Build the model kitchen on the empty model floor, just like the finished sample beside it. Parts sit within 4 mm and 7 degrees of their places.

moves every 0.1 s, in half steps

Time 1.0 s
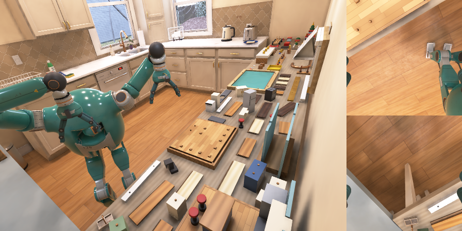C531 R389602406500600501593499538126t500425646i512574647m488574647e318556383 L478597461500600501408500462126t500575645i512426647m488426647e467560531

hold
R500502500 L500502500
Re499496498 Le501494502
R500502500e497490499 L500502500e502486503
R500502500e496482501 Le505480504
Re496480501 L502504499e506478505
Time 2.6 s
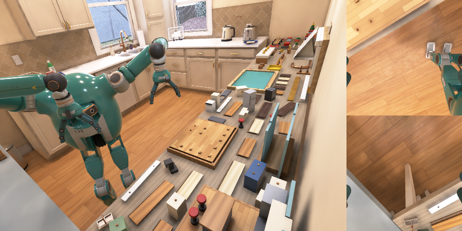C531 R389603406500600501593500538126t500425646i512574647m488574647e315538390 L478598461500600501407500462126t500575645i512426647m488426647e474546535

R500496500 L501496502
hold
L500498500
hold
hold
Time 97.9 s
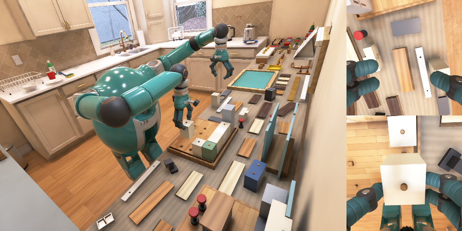C531 R501614422500600500442500418043t500470645i512530646m488530646e450561366 L557591493500600500438500578057t500538635i512464636m488464637e531554560

hold
hold
R498498501
R498502501
R497510502
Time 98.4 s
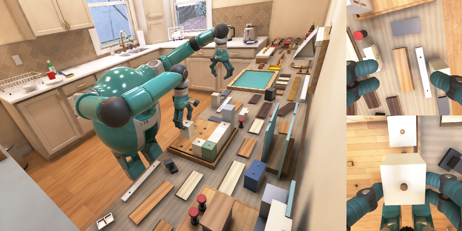C531 R500615422500600500442500418043t500470645i512530646m488530646e450562366 L557591493500600500438500578057t500538635i512464636m488464637e531554560

R495524503
R495542503
R498554501
R500556500
R500550500
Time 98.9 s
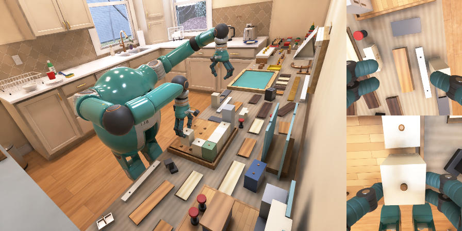C531 R500627422500600500442500418043t500470645i512530646m488530646e451568365 L557591493500600500438500578057t500538635i512464636m488464637e531554560

R499536498
R499520498
R500508500
hold
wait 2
R502502499
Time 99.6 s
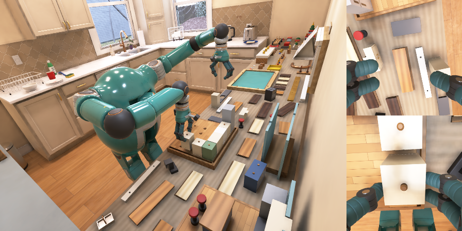C531 R500631422500600500442500418043t500470645i512530646m488530646e451571365 L557591493500600500438500578057t500538635i512464636m488464637e531554560

R505504497
R507506495502498499500
R509506496
R508506494
R507508495
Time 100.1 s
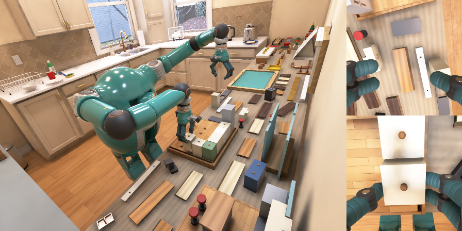C531 R502633421501600500443501418043t500470645i512530646m488530646e451572365 L557591493500600500438500578057t500538635i512464636m488464637e531554560

R503508498
R502510499
R500512500
R501512502
R501510502
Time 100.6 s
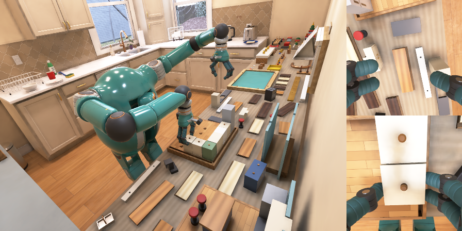C531 R502636421501600500443501418043t500470645i512530646m488530646e451574365 L557591493500600500438500578057t500538635i512464636m488464637e531554560

R500510500
R500508500
hold
hold
R500500500
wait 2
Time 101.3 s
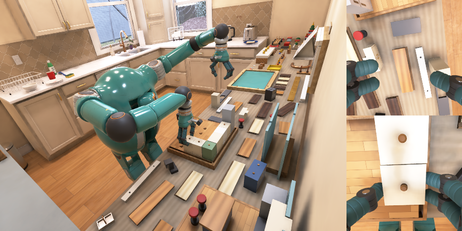C531 R502637421501600500443501418043t500470645i512530646m488530646e451575365 L557591493500600500438500578057t500538635i512464636m488464637e532554560

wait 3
Rt500509499i500493500m500494500
Rt500499502i500506503m500506503
Rt500476505i500519504m500520504
Rt500463502i500534502m500535502
Rt500462499i500538498m500538498
Rt500476496m500527496
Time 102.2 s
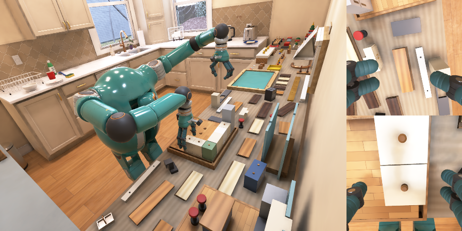C531 R502637421501600500443501418105t500438649i512560650m488560650e451575365 L557591493500600500438500578057t500538635i512464636m488464637e531554560

Rt500488497
Rt500494498i500505498m500505498
hold
Rt500497499
R500494500 L501500504500496500500t500497496i500502498m500501498
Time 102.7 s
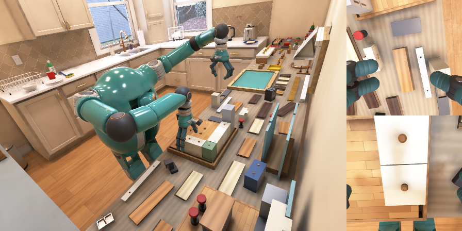C531 R502637421501600500443501418126t500426646i512573647m488573647e451575365 L557591493500600500438500578057t500538635i512464636m488464637e531554560

R500480500t500499500 L502500511500488500500t500496500i500503500m500503500
R497458495500498500500t500509500i500492500m500492500 L508500522500472500500t500499499i500503496m500502496
R492436488t500513500i500488500m500488500 L513500537500456500500t500498500i500501500m500501500
R481420472i500489500m500489500 L516500552500440500500t500495499i500504499m500504499
R468410449t500509499i500490499m500489499 L519500562500426500500t500499498i500499500m500499500
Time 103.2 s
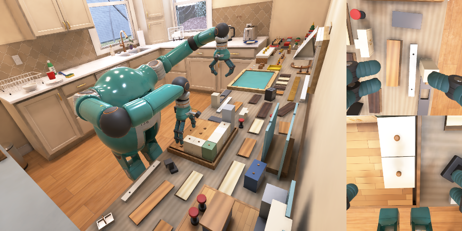C531 R500623418501600500444501417110t500435646i512563647m488563647e448567363 L560591501500600500416500554050t500534633i512467635m488467635e528554566

R453408428t500507500i500490500m500489500 L520504568500420500500t500498500i500502498m500503498
R443408413t500506500i500489500m500489500 L520510568501418502500t500503500i500499498m500499498
R439410404t500506500i500488500m500488500 L522520567501418502500t500501500i500500499m500500499
R436414401t500507500i500489499m500488497 L522530567500418500500t500502498i500499499m500498499
R434428400t500508500i500489494m500488493 L522540570502418499500t500501499i500499500
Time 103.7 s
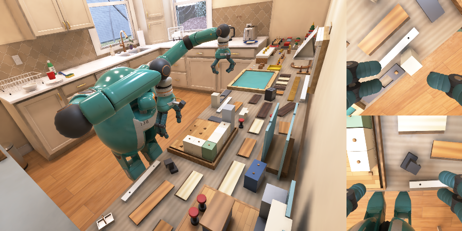C531 R485598394501600501444501417085t500445646i512547647m488546646e424556351 L566596519499600500402499479049t500534632i512467633m488467633e519553576

R435450402t500508500i500488488m500488487 L522550570502418499500
R436472401t500508498i500489486m500495493e405490482 L523556569500418500500
R436488401t500509495i500496493m500496493 L522558567500418500500
R436498401t500509491i500497495m500497495 L520558568500418500500
R435500399t500510488i500499498 L520560568502418499500
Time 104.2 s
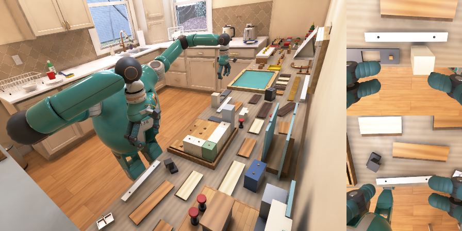C531 R467591367501600501444501417059t500458641i512534634m488534634e397555347 L572611538499600500445499416051t500535632i512467633m488466632e511553582

R438500407t500508494i500498499m500499500 L523560569502418499500
R447500420498500501500t500507500i500495497m500496499 L523558569500418500500
R461500437t500499501i500500499m500500499 L522560570500418500500
R473500458t500501496i500501500m500501500 L522560570502418499500
R487502477t500503496i500499500m500498499 L522558567502418499500
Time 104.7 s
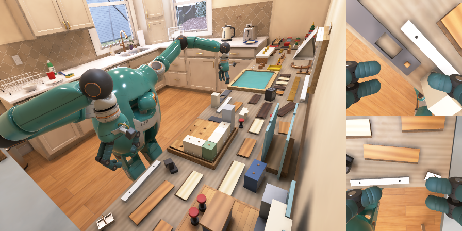C531 R454591347501600501444501417048t500466635i512531631m488532632e382556348 L578627557499600500520500402051t500535632i512467633m488466632e510553583

R494500492498502501500t500500497i500502501m500501500 L522556567499418498500
Rt500499498i500501500 L520548564499424498500
L517538556502434499500
L512528543502448499500
L509518528500466500500
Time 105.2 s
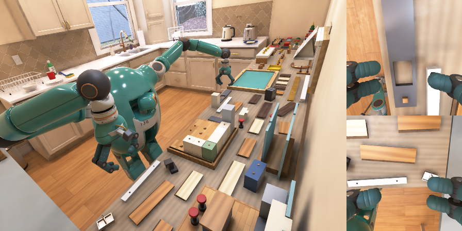C531 R453591346500600500443500418049t500466631i512532631m488532632e382556348 L583640573500600500576500436051t500535632i512467633m488466632e513556582

L505510514500482500500
hold
L500500500
hold
hold
hold
